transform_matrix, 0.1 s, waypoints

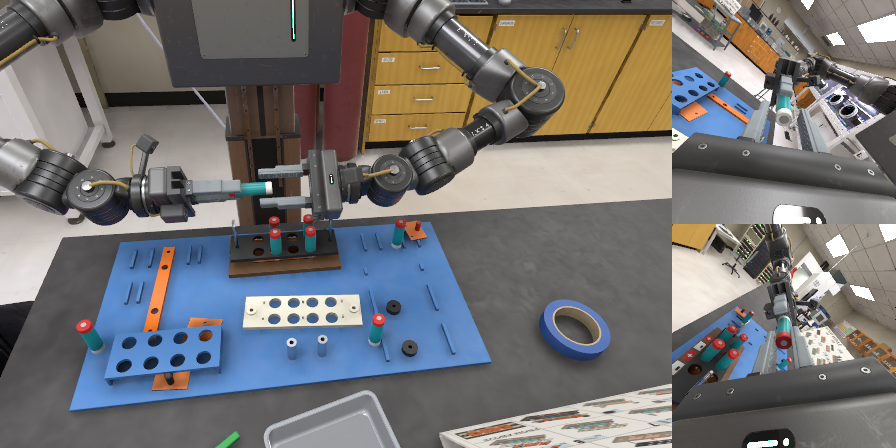R 443 -49 213, 1 100 0, 50 -1 87, 20. L 443 3 213, 0 -100 0, -87 0 50, 41. Base. Camera 1005 12 662, -71 14 -69, 15 99 5
right matrix: -0.867 0.498 0.008 0.443 0.005 -0.007 1.000 -0.049 0.498 0.867 0.004 0.213; gripper: 0.020
left matrix: 0.500 -0.866 -0.005 0.443 -0.001 0.005 -1.000 0.003 0.866 0.500 0.001 0.213; gripper: 0.041
base: 0.000 0.000 0.000

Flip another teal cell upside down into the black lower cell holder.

right matrix: -0.865 0.502 0.010 0.443 0.010 -0.002 1.000 -0.049 0.502 0.865 -0.003 0.213; gripper: 0.001
left matrix: 0.501 -0.866 -0.012 0.443 -0.006 0.011 -1.000 0.004 0.866 0.501 0.001 0.213
